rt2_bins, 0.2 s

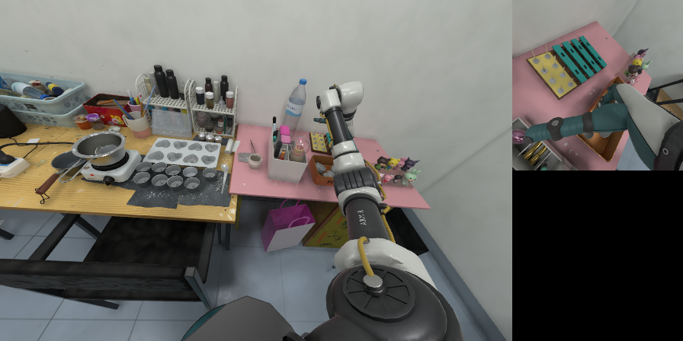R 421 -725 141, 18 18 -97, -41 -88 -24, 96, tips 95 -23 82, 20 42 63, 5 136 116, -13 115 118, -21 37 55. Base. Head -38 36. Camera 167 -60 543, 49 -49 -72, -60 -79 13

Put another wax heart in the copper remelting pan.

0 146 145 140 126 128 157 1 128 128 128 128 128 128 128 128 128 128 128 128 128 128 128 128 128 128 128 128
